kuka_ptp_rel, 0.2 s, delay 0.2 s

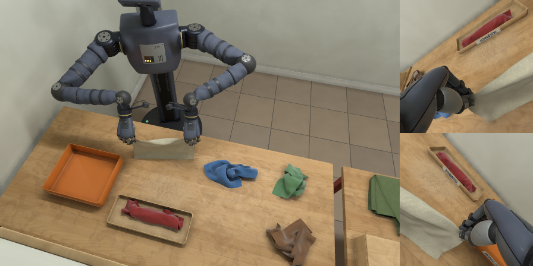R joints 76 43 -81 120 44 -88 81, 521 -135 146, 0 1 -100, 99 -11 0, 0, tips 14 39 125, 21 51 126, 4 50 125, -12 47 122, -28 49 109. L joints 94 44 -103 112 53 -64 71, 558 136 138, 0 0 -100, -99 13 0, 0, tips 16 -37 126, 22 -49 125, 3 -48 126, -12 -47 122, -28 -49 109. Torso joints 678. Base. Camera 1193 130 1219, -53 5 -85, 11 99 -1

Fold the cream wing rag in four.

R: PTP_REL {A1 0.80, A2 0.28, A3 1.15, A4 3.33, A5 1.59, A6 -2.91, A7 1.63}
L: PTP_REL {A1 1.58, A2 1.93, A3 1.23, A4 4.54, A5 1.16, A6 -3.02, A7 1.63}
